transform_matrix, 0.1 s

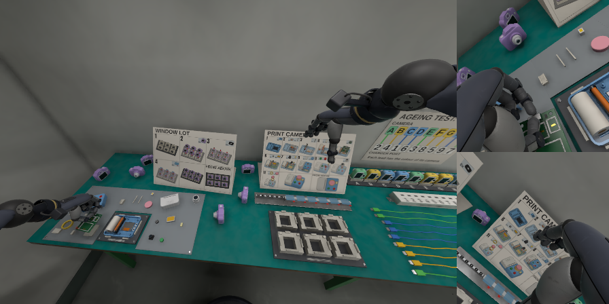R 450 -307 387, 0 0 -100, 100 0 0, 96, tips 15 -12 123, 21 106 124, 4 106 125, -13 107 122, -28 104 102. L 497 492 69, -3 -9 -100, -97 22 1, 0, tips 17 -36 107, 19 -54 108, 6 -45 63, -10 -43 56, -22 -42 51. Base. Camera 134 -9 657, 76 -8 -65, -11 -99 0
right matrix: 0.000 1.000 0.000 0.450 1.000 0.000 0.000 -0.307 0.000 0.000 -1.000 0.387; gripper: 0.096; thumb: 0.015 -0.012 0.123; index: 0.021 0.106 0.124; middle: 0.004 0.106 0.125; ring: -0.013 0.107 0.122; little: -0.028 0.104 0.102
left matrix: -0.223 -0.974 -0.026 0.497 -0.970 0.225 -0.090 0.492 0.093 0.005 -0.996 0.069; gripper: 0.000; thumb: 0.017 -0.036 0.107; index: 0.019 -0.054 0.108; middle: 0.006 -0.045 0.063; ring: -0.010 -0.043 0.056; little: -0.022 -0.042 0.051
base: 0.000 0.000 0.000

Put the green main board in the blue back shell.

left matrix: -0.203 -0.978 -0.051 0.495 -0.973 0.208 -0.096 0.465 0.105 0.030 -0.994 0.070; thumb: 0.018 -0.042 0.103; index: 0.020 -0.049 0.105; middle: 0.006 -0.045 0.062; little: -0.021 -0.042 0.051
